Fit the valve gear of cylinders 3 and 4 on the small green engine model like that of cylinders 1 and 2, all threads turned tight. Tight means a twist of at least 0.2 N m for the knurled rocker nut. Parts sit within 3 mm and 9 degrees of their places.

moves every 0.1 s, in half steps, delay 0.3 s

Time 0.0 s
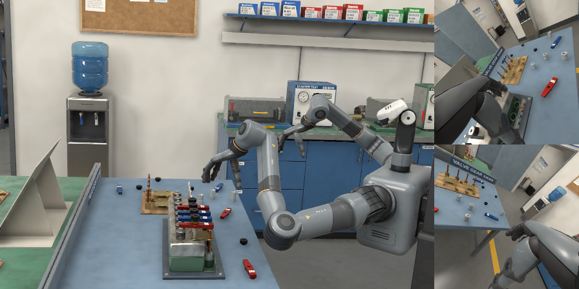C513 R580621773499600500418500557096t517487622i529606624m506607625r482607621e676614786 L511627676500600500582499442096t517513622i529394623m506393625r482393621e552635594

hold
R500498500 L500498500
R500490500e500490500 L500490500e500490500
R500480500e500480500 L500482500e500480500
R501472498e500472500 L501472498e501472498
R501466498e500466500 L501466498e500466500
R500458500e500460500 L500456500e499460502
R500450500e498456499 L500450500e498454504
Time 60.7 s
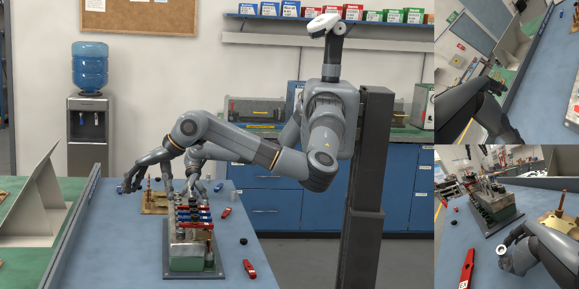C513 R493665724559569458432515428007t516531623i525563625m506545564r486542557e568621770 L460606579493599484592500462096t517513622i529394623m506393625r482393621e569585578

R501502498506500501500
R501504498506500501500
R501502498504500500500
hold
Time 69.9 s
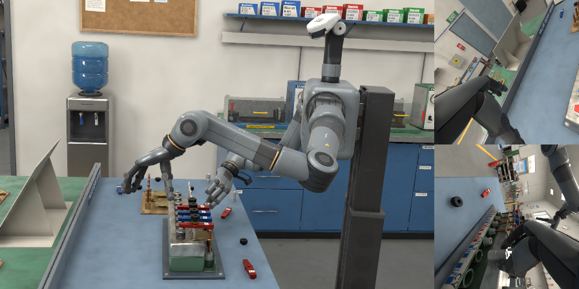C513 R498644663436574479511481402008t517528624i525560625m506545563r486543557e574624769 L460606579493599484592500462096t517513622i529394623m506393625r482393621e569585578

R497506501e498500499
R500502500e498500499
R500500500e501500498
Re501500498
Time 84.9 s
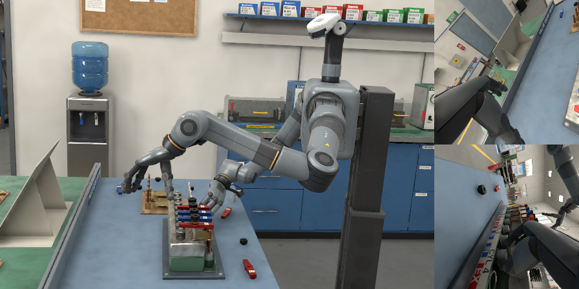C513 R494658673438574475512478403008t516528624i525561625m506544563r487542556e570619780 L460606579493599484592500462096t517513622i529394623m506393625r482393621e569585578

Rt500497500i500503500
Rt500494500i501507500m500499504r500499504
Rt500496500m500499507r500499505
Rt500499500m500499507r500500506
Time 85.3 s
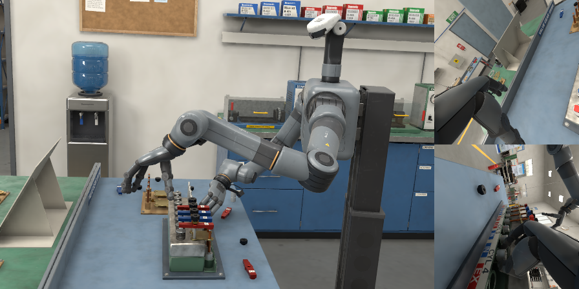C513 R494658673438574475512478403011t516526624i525563625m506544563r487542556e570619780 L460606579493599484592500462096t517513622i529394623m506393625r482393621e569585578

Rm500500506r500499506
R504496502m500501505r500499505
R508488502
R517476502r500500502e513504506
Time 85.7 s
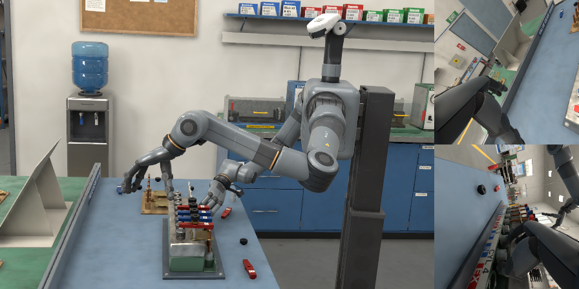C513 R494658673438574475512478403018t516522624i526570625m506543570r487541562e570619780 L460606579493599484592500462096t517513622i529394623m506393625r482393621e569585578

R527460504e518504509
R526450506e515500514
R515442510499502497500e504494513
R511452523499510497500
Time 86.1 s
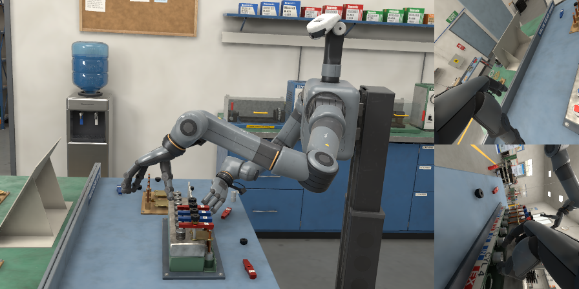C513 R496654673438574475512478403018t516523624i526570625m506544574r487540566e572619781 L460606579493599484592500462096t517513622i529394623m506393625r482393621e569585578

R514478543500524500500
R520496559502532501500
R521500564502536501500
R522502567500536500500
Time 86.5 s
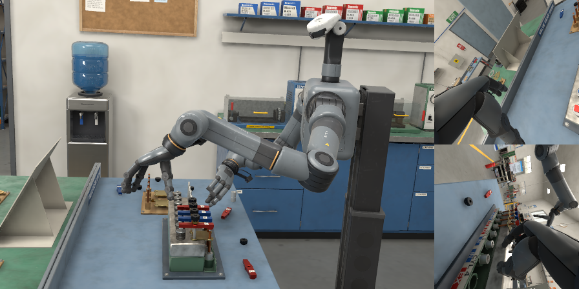C513 R500644678437575479506478403018t516523624i526570625m506544574r487540567e575619784 L460606579493599484592500462096t517513622i529394623m506393625r482393621e569585578

R522504567500538500500
R521506569502538501500
R520504568502538501500
R521504566503538499500
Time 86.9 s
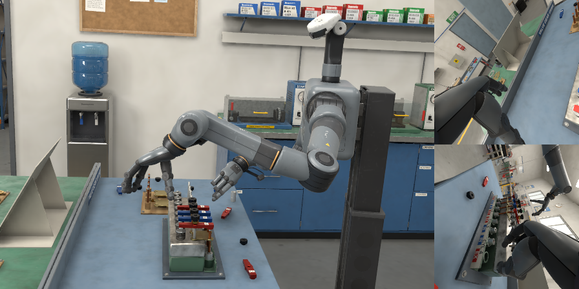C513 R505644692434575496481478404018t516523624i526570625m506544574r487540567e596624782 L460606579493599484592500462096t517513622i529394623m506393625r482393621e569585578

R522504567503536499500
R521504569502536501500
R520504568502538501500
R518504567502538501500
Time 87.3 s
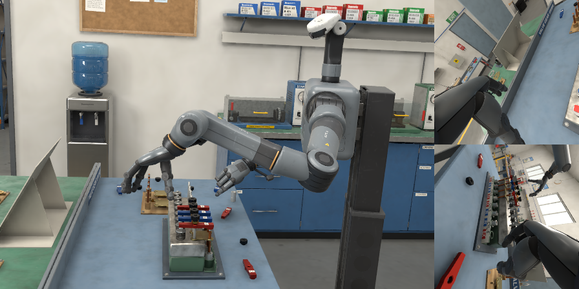C513 R509644708436575515455479413018t516523624i526570625m506544574r487540567e617625776 L460606579493599484592500462096t517513622i529394623m506393625r482393621e569585578

R518504567502536501500
R520504568502536501500
R520504568502538501500
R518504567503538499500e537482458
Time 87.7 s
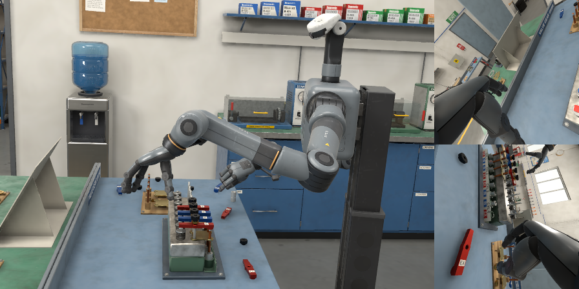C513 R514645724442575532433479429018t516523624i526570625m506544574r487540567e633622767 L460606579493599484592500462096t517513622i529394623m506393625r482393621e569585578

R518504567503536499500e522488482
R517504569500536500500e517488484
R516504571500536500500e513492493
R517506564503534499500e504496502
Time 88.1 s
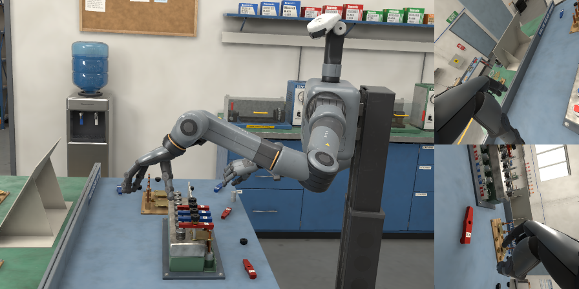C513 R519646739454575548416480450018t516523624i526570625m506544574r487540567e644617756 L460606579493599484592500462096t517513622i529394623m506393625r482393621e569585578

R514512556503530499500e500500504
R509524540502522501500e497502505
R504536520e497502505
R501536503500502500500e496502503
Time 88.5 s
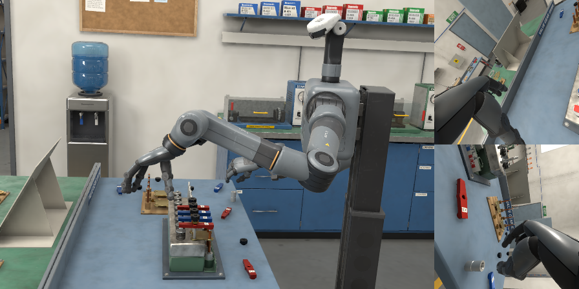C513 R523647754468575558406480473018t516523624i526570625m506544574r487540567e646615755 L460606579493599484592500462096t517513622i529394623m506393625r482393621e569585578

R500524500
R500512500
hold
hold
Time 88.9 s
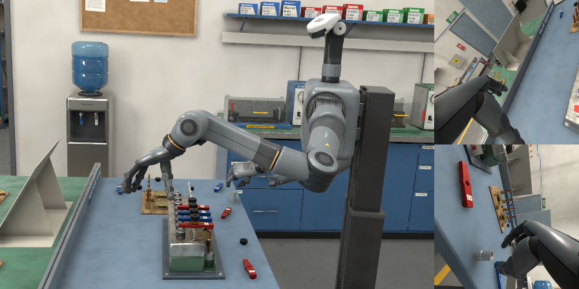C513 R524654758472574561404480480018t516523624i526570625m506544574r487540567e646615756 L460606579493599484592500462096t517513622i529394623m506393625r482393621e569585578

hold
R500510500
R500520500
R499528502
R499532502
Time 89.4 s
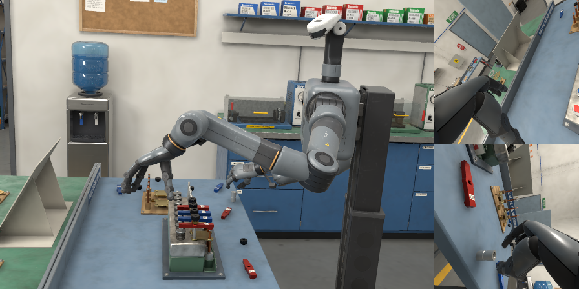C513 R524655758472574561404480480018t516523624i526570625m506544574r487540567e646615756 L460606579493599484592500462096t517513622i529394623m506393625r482393621e569585578

R499526502
R500518500
hold
hold
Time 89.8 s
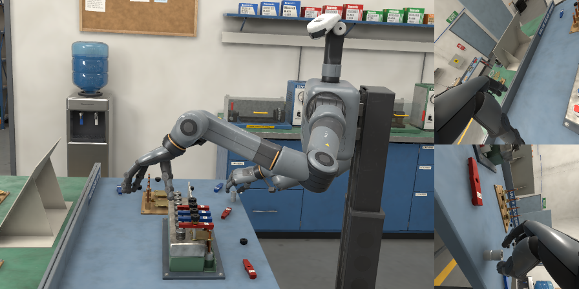C513 R524660758472574561404480480018t516523624i526570625m506544574r487540567e645616757 L460606579493599484592500462096t517513622i529394623m506393625r482393621e569585578

hold
Rt500505500i499493500
hold
Rt500505500i499493500
Rt500504500i499493499
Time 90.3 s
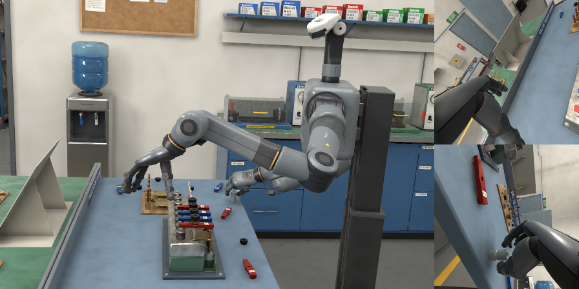C513 R524663758472574561404480480018t516523624i526570625m506544574r487540567e645616757 L460606579493599484592500462096t517513622i529394623m506393625r482393621e569585578

Rt500505500i499493500
Rt501502499i500496499
Rt501506498i499493497m500500499r500500498
Rt502511497i499490496m500500497r500500497
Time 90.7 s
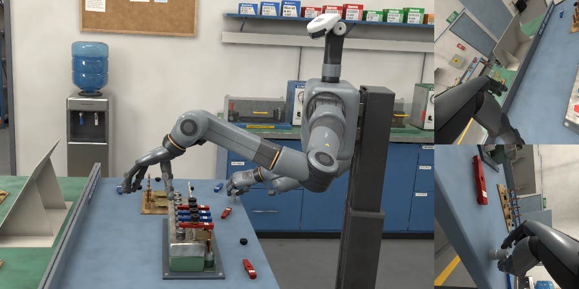C513 R524663758472574561404480480009t516528624i525563625m506544574r487540567e645616757 L460606579493599484592500462096t517513622i529394623m506393625r482393621e569585578

R500496500
R500484500m500500497r500500497
R500468500m500500497r500500497
R499452497m500500497
